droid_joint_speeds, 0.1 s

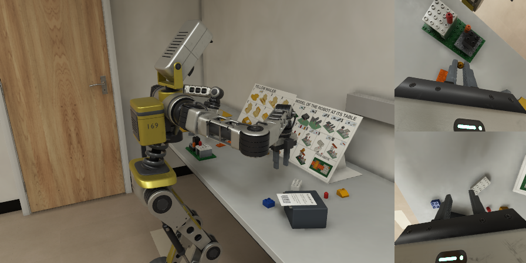R joints 76 76 -74 118 88 -93 -57, 370 -330 112, 0 0 -100, 99 15 0, 40. L joints 78 66 -83 118 107 -95 -103, 304 237 96, -37 -16 -92, -41 91 1, 14. Torso joints 368. Base. Camera -345 -1291 644, 34 89 -32, 93 -37 -4

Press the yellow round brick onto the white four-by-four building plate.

[0.02, 0.00, 0.01, 0.00, 0.01, -0.02, 0.00, 0.63, 0.14, -0.54, -0.07, 0.29, 0.06, 0.21, 0.80, 1.00, -0.008, 0.000, 0.000, 0.00]
